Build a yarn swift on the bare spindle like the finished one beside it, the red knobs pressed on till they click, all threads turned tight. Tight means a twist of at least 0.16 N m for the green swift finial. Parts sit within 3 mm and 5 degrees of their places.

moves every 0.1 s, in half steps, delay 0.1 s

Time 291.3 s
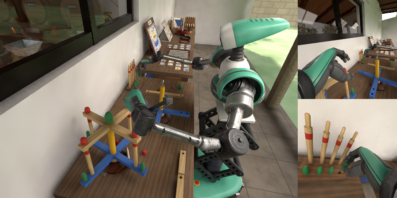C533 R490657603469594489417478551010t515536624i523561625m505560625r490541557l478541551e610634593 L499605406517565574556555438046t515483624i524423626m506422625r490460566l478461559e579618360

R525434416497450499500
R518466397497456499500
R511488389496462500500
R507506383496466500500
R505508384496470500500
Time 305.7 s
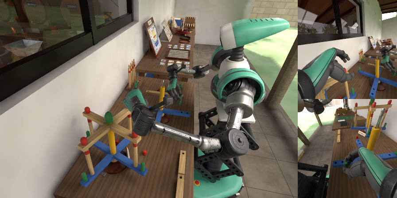C533 R564657485555576467451498413010t515534623i524560625m506560625r490542556l478542551e606652577 L499605406517565574556555438046t515483624i524423626m506422625r490460566l478461559e579618360

R546508426499470498500
R534506448499478498500
R518504472500488500500
R506500491
hold
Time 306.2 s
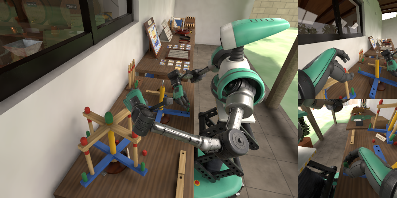C533 R570659475560576475463498407010t515534623i524560625m506560625r490542556l478542551e600654569 L499605406517565574556555438046t515483624i524423626m506422625r490460566l478461559e579618360

hold
R499504498
R500506496
R500508496
R499510498
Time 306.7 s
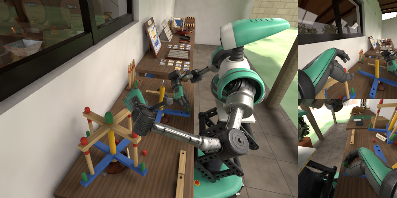C533 R570660475560576475463498407010t515534623i524560625m506560625r490542556l478542551e600655569 L499605406517565574556555438046t515483624i524423626m506422625r490460566l478461559e579618360

R500510500
R501510502
R503510501500500504500
R506512499501500509500t500516494r500501500
R508514497500500512500
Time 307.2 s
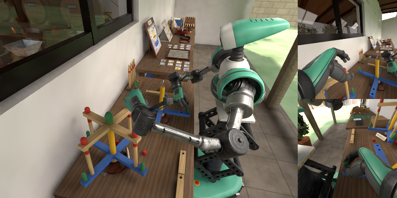C533 R570663475557578475463497407010t515534623i524560625m506560625r490543556l478542551e602655570 L499605406517565574556555438046t515483624i524423626m506422625r490460566l478461559e579618360

R507516500501500513500
R507516500503500512500
R507516500502500511500
R503518498501500509500
R500522500
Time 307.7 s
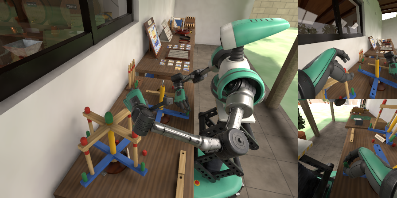C533 R571667475549584475463494407010t515535623i524560625m506560625r490543556l478542551e605656571 L499605406517565574556555438046t515483624i524423626m506422625r490460566l478461559e579618360

R498526501
R498526501
R498518501
R500508500
R500496500500500496500
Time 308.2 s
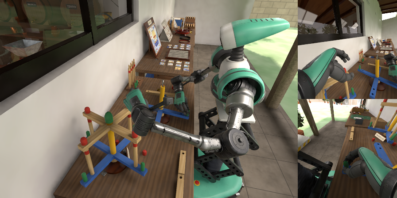C533 R571671475549584475463494407010t515535623i524560625m506560624r490543556l478542551e606657571 L499605406517565574556555438046t515483624i524423626m506422625r490460566l478461559e579618360

R498486501499500491500
R496480500497500488500
R496478500496500486500
R496480500497500488500
R496482500498500489500
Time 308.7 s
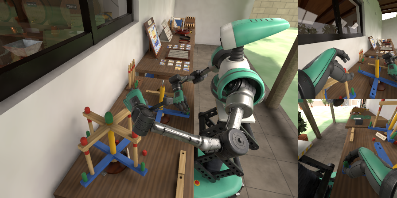C533 R570667475556578474463496407010t514535623i524560625m506560624r490543556l478542551e604656570 L499605406517565574556555438046t515483624i524423626m506422625r490460566l478461559e579618360

R498488501
hold
R502498499499500498500
R502500499
hold
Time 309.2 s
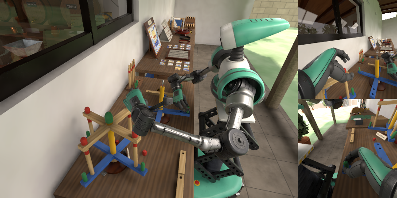C533 R569665475559576473463496407010t514535623i524560625m506560624r490543556l478542551e603656569 L499605406517565574556555438046t515483624i524423626m506422625r490460566l478461559e579618360

hold
R500502500
R500504500t501512497i498493498m500494498
R502504499t500504499i499498499m500498499
Rt500499500i500501500m500501500
hold
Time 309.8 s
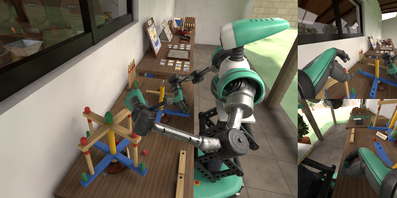C533 R570666475559576473463496407013t514533624i524561625m506561625r490543556l478542551e603656569 L499605406517565574556555438046t515483624i524423626m506422625r490460566l478461559e579618360

Rt500499500i500502500m500502500
Ri500501500m500501500
R497496502t500499500i500502500m500502500
R484480508t501492500i500508500m500508500r500499502l500499501
R467462518500502500500t501491500i500508500r500498506l501497503
R449462543500514500500i500507500r500499505l501498506
R438474567500530500500m501503500r500499503l501499504 L500500500
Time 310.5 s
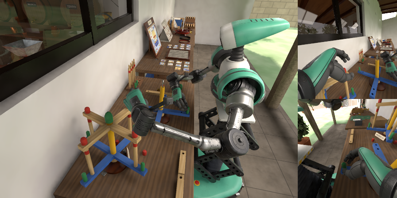C533 R565661477559576472461496408029t515525624i524569625m506569625r490541559l478540553e600654571 L499605406517565574556555438046t515483624i524423626m506422625r490460566l478461559e579618360

R434488586499542498500t500498501r500498504l500500502
R434500595501548497500l500500502
R435506597501550497500
R435508597499552498500r500500502
R435508597499552498500m500500501l500500502
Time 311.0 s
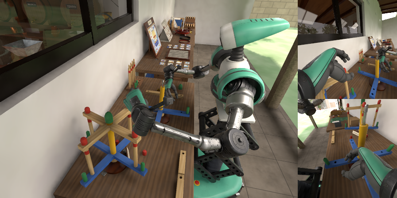C533 R545659502542575449425497434034t515522625i524571625m507571625r490539564l478540557e612649583 L499605406517565574556555438046t515483624i524423626m506422625r490460566l478461559e579618360

R435508597499552498500r500501501
R434506595500552500500r500501501
R436508594500552500500
R436508594499552498500l501499501e525480522
R435508592499552498500
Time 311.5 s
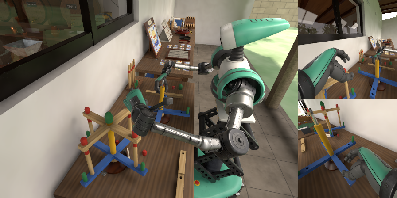C533 R527661526515574434403498475034t515522625i524571625m507571626r490540566l478539559e622645590 L499605406517565574556555438046t515483624i524423626m506422625r490460566l478461559e579618360

R435506592499552498500
R437506591500552500500
R437508591500552500500
R437508591498552501500
R436508590498552501500
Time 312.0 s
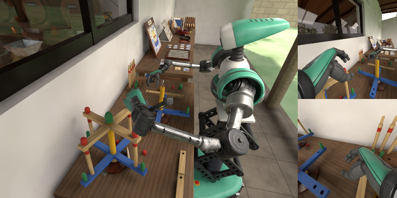C533 R509663550484573433402498521034t515522625i524571625m507571626r490540566l479539560e624643592 L499605406517565574556555438046t515483624i524423626m506422625r490460566l478461559e579618360

R435508588497552499500
R435508588497554499500
R435508588500554500500
R435508585500552500500
R439508580498550501500
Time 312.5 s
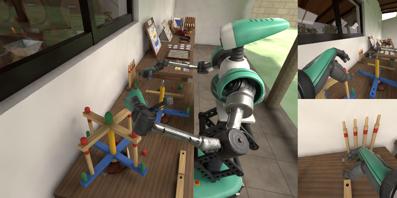C533 R493665572458571444419500559034t515522625i524571625m507571626r490540566l479539560e616646588 L499605406517565574556555438046t515483624i524423626m506422625r490460566l478461559e579618360

R449506565498542501500
R463504547501530502500
R479502523503516501500
hold
R499498498500502500500
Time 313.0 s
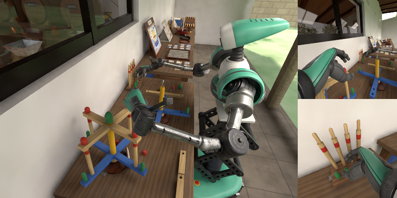C533 R482666586444570456438499578034t515522625i524571625m507571626r490540566l479539560e609648583 L499605406517565574556555438046t515483624i524423626m506422625r490460566l478461559e579618360

hold
hold
R498524497
R497548495t500504500i500498501m500496500
R498558497t501504499i500500501m500498499
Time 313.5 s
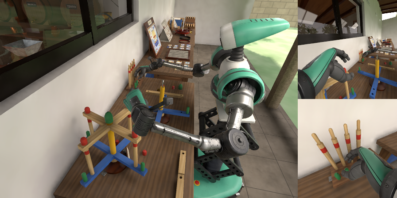C533 R482669585444571456438500579034t515522625i524571625m507571626r490540566l479539560e609649582 L499605406517565574556555438046t515483624i524423626m506422625r490460566l478461559e579618360

R499548498t501510498i500497499m500495498r500500499l500501499
R500530500t500502500i500498500m500499500r500499500l500501500
Rt500507499i500495499m500496499r500500499l500500499
Rt500497501i500499500m500500501r500500501l500500501
Rt500503500i500498500m500498500r500501500l500499500
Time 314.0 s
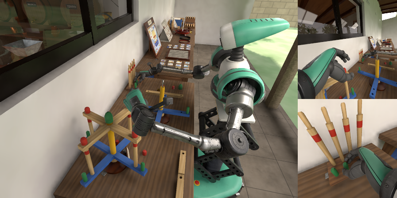C533 R482677585444570456438500579021t515530624i524567625m507566625r490540566l479539559e609651580 L499605406517565574556555438046t515483624i524423626m506422625r490460566l478461559e579618360

R502500499t501508498i499496499m500496499r500501498l500500498
Rt500503500i500496500m500496500r500501500l501500500
Rt500502501i500496501m500496501r500500501
Rt499496501i500502501m500501501l500500501
Rt500506498i500499499m500499499r500500499
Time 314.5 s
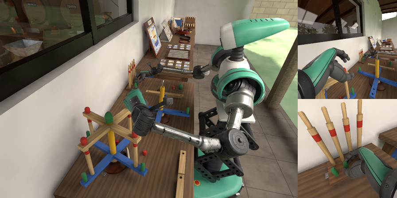C533 R482677585444570457439500579016t515532625i524563626m507563626r490541566l479539559e609651580 L499605406517565574556555438046t515483624i524423626m506422625r490460566l478461559e579618360

Rt501513495i499496497m499495497r500500497l500500497
Rt502521493i499489497m499489496
R500496500t502517495r500500497
R500484500r500500497l501501498
R500470500l501501498
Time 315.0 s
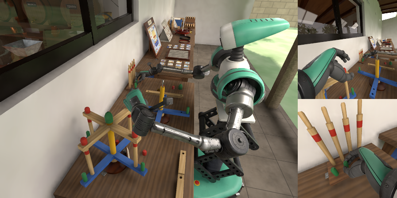C533 R482677585444570457439500579010t515536623i524562625m506561625r490541563l479539557e609651580 L499605406517565574556555438046t515483624i524423626m506422625r490460566l478461559e579618360

R500464500t502517494r500500497l501501498
R500464500r500500497l500500498
R500478500
Rr500501497l500500498
hold
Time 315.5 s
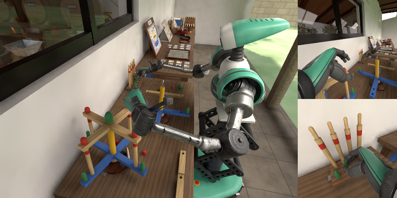C533 R482670585444570457439500579010t516536624i524562625m506561625r490541559l479540553e609649582 L499605406517565574556555438046t515483624i524423626m506422625r490460566l478461559e579618360

hold
R505474497497494499500t501517494r499501499l500501499
R513444494494486501500e509474525
R518414491490478504500e511462536
R523400488488472503500m500492497r500501499l500501499
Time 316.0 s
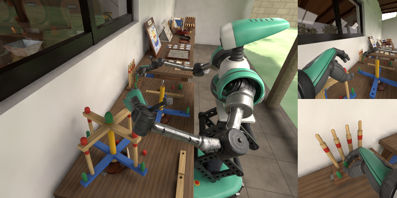C533 R484660583447568449432502573010t515536624i524562625m506561625r490542557l478541552e610645586 L499605406517565574556555438046t515483624i524423626m506422625r490460566l478461559e579618360

R525390487487468501500
R524386485487468501500
R524386485487468501500
R524388482487470501500
R524390474486470500500
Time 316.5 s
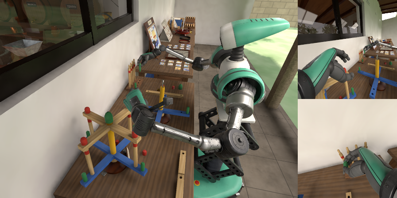C533 R492628578465560428413508549010t515536624i524562625m506561625r490543556l478542551e608635591 L499605406517565574556555438046t515483624i524423626m506422625r490460566l478461559e579618360

R522394460487472498500
R518404442490476499500
R515418425492482498500
R508440408495488496500
R505458395
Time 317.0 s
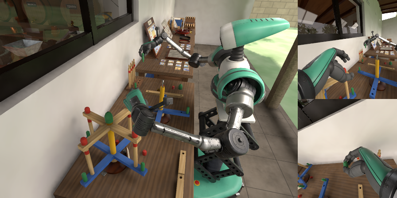C533 R496608559479556420407513534010t515536624i524562625m506561625r490543556l478542551e599629590 L499605406517565574556555438046t515483624i524423626m506422625r490460566l478461559e579618360

R501478388502500499500
R497490386502506499500
R495500383503508498500
R495504383504508500500
R495506383504510500500
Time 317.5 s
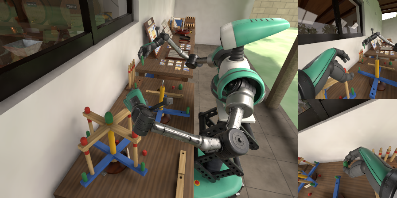C533 R496607529475558423409513539010t515536624i524562625m506561625r490543556l478542551e592630584 L499605406517565574556555438046t515483624i524423626m506422625r490460566l478461559e579618360

R494508384504510500500
R494506384506510499500e452492457
R494506384505510497500
R495506383505510497500
R495508383504508500500
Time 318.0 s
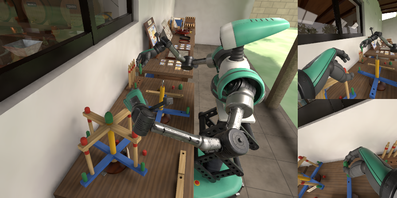C533 R494609502470562427413513547010t515536624i524562625m506561625r490543556l478542551e579629572 L499605406517565574556555438046t515483624i524423626m506422625r490460566l478461559e579618360

R495506383504508500500
R495506383505510497500
R495506383505510497500e454474418
R495508383506510499500e462472416
R499514385504506500500e470476415
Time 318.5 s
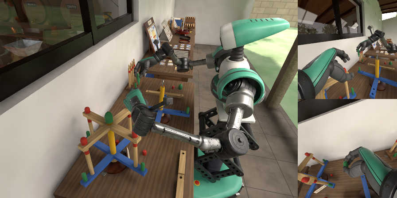C533 R492611472466566433417512555010t515536624i524562625m506561625r490543556l478542551e567624551 L499605406517565574556555438046t515483624i524423626m506422625r490460566l478461559e579618360

R508522391504502500500e479486421
R523550415507490500500e496510455
R538574441509476504500
R549590462510468505500
R554596473510466505500
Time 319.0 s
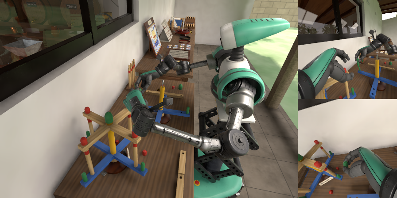C533 R499626451473570434411507545010t515536624i524562625m506561625r490543556l478542551e567628542 L499605406517565574556555438046t515483624i524423626m506422625r490460566l478461559e579618360

R553596476509464506500e527546535
R554596473509464506500e527540535
R554596473509464506500e528538530
R551590475507466507500e526534524
R542572481507472507500
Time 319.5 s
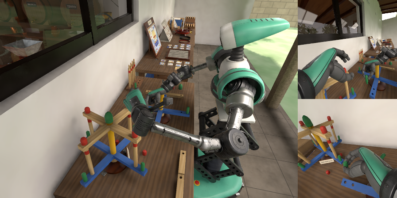C533 R514651444489574434401499515010t515536624i524562625m506561625r490543556l478542551e574639549 L499605406517565574556555438046t515483624i524423626m506422625r490460566l478461559e579618360

R532554487506480506500
R516528492
R506510499500496500500
hold
hold
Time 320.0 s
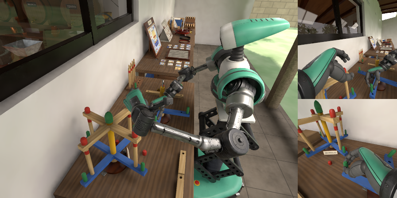C533 R518658443494575435400496505010t515536624i524562625m506561625r490543556l478542551e576642551 L499605406517565574556555438046t515483624i524423626m506422625r490460566l478461559e579618360

R500498500
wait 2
R500498500
hold
R500498500
Ri498490497
hold
R502502499
R508506497504500502500
R511508498
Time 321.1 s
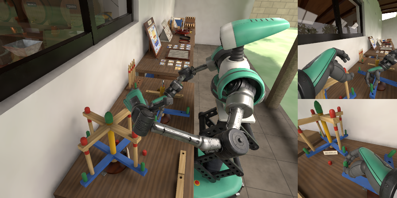C533 R518658442493576435400496506010t515536624i523562625m506561625r490543556l478542551e576642551 L499605406517565574556555438046t515483624i524423626m506422625r490460566l478461559e579618360

hold
hold
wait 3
R501502502
hold
hold
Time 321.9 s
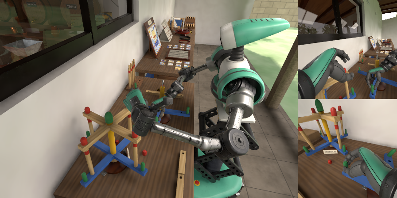C533 R519660442493576436400495506010t515536624i523562625m506561625r490543556l478542551e576642551 L499605406517565574556555438046t515483624i524423626m506422625r490460566l478461559e579618360

hold
R502498499
R501500497
R501504497
R502508499
R502508499
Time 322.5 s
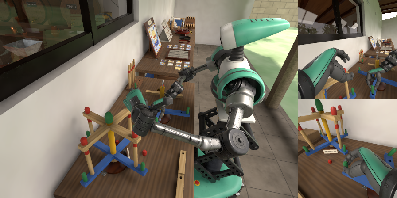C533 R519660442493576436400495505010t515536624i523562625m506561625r490543556l478542551e577643550 L499605406517565574556555438046t515483624i524423626m506422625r490460566l478461559e579618360

R500508500
R499510498504500500500
R501512497509500499500
R500514496512500500500
R500516496512500500500
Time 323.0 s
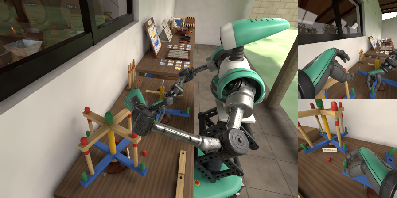C533 R519664441493580441400495505010t515536624i523562625m506561625r490543556l478542551e576643549 L499605406517565574556555438046t515483624i524423626m506422625r490460566l478461559e579618360

R500516496511500498500
R500518496511500498500
R501520497e495496492
R502520499
R500522504502500499500
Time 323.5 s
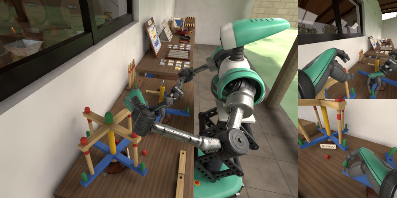C533 R519668441494583445400496505010t515536624i523562625m506561625r490543556l478542551e575642546 L499605406517565574556555438046t515483624i524423626m506422625r490460566l478461559e579618360

R500524504
hold
hold
R500498504496500500500t499517493i498490496m500493497
R501492506491500501500
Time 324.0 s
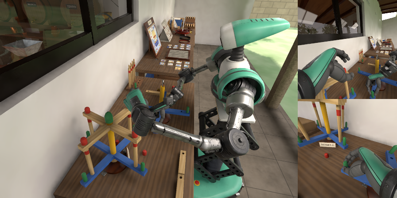C533 R519670441494583445400496505010t516536624i523562625m506561625r490543556l478542551e576643547 L499605406517565574556555438046t515483624i524423626m506422625r490460566l478461559e579618360

R501484506488502503500
R501480506488502503500
R502480503488500503500
R502482503489498502500
R499488503492500503500
